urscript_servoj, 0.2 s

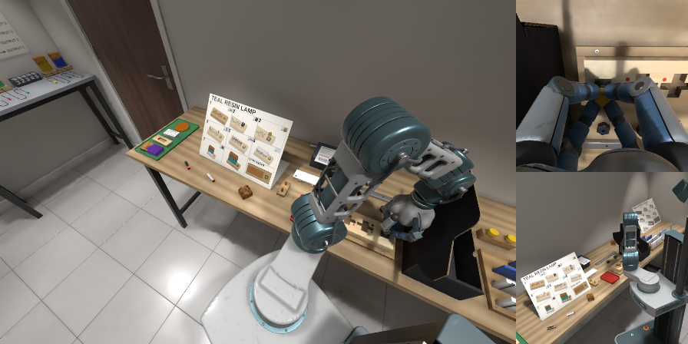R joints 73 44 3 126 0 51 -96, -25 -422 86, 0 0 -100, 94 -35 0, 15, tips 0 -17 157, 17 0 157, 0 17 157, -17 0 157. Torso joints 587. Base. Camera 2 115 698, 53 -41 -74, -61 -79 0
servoj([1.2658, 0.7752, 0.0517, 2.1962, 0.0008, 0.8904, -1.6802])
rq_move(232)
set_thumb([0.000, -0.017, 0.157])
set_index([0.017, 0.000, 0.157])
set_middle([0.000, 0.017, 0.157])
set_ring([-0.017, 0.000, 0.157])
set_torso([0.587])
set_base([0.000, 0.000, 0.0000])

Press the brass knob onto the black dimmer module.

servoj([1.2636, 0.7833, 0.0506, 2.2144, -0.0101, 0.8632, -1.6776])
rq_move(255)
set_thumb([0.000, 0.005, 0.144])
set_index([-0.019, 0.000, 0.129])
set_middle([-0.001, -0.021, 0.128])
set_ring([0.020, 0.000, 0.129])
set_base([0.000, 0.000, -0.0001])
